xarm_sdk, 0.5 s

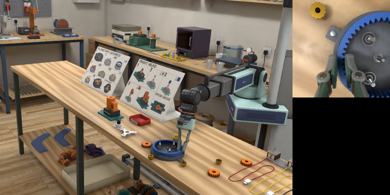R 438 603 40, 9 32 -94, 96 -28 0, 11. Base. Camera 504 1917 707, 8 -94 -32, -99 -10 5
arm.set_servo_cartesian([438.1, 603.5, 40.4, -180.0, -19.4, 73.8])
arm.set_gripper_position(98)
base.move(0.0, 0.0, 0.0)

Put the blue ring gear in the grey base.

arm.set_servo_cartesian([438.2, 603.6, 34.5, -180.1, -19.4, 73.8])
arm.set_gripper_position(188)
